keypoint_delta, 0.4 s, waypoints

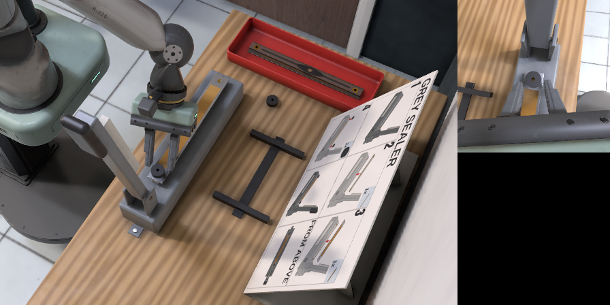R -124 1003 543, -13 84 -53, -97 0 24, 32. Camera 1097, 0 87 49, 100 0 0

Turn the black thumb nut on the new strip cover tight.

R490501485500499500500499500
